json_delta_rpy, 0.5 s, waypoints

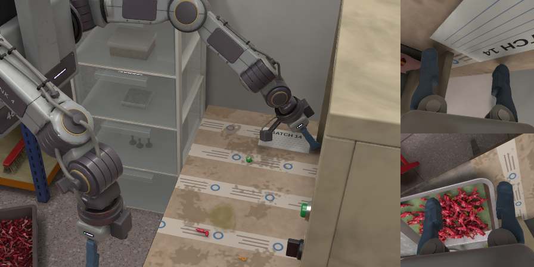R 414 -278 191, 0 0 -100, 0 100 0, 72. L 584 368 23, 45 34 -82, -61 79 0, 72. Base. Camera 806 -781 936, -32 71 -63, 91 42 1

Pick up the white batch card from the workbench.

{"right": {"position": {"x": -0.2, "y": 0.1, "z": -0.1}, "rotation": {"roll": 0.1, "pitch": 0.0, "yaw": 0.0}}, "left": {"position": {"x": 1.3, "y": 0.4, "z": -9.4}, "rotation": {"roll": 0.2, "pitch": -0.1, "yaw": 0.0}}, "base": {"forward": -0.1, "left": 0.1, "turn_left": 0.0}}
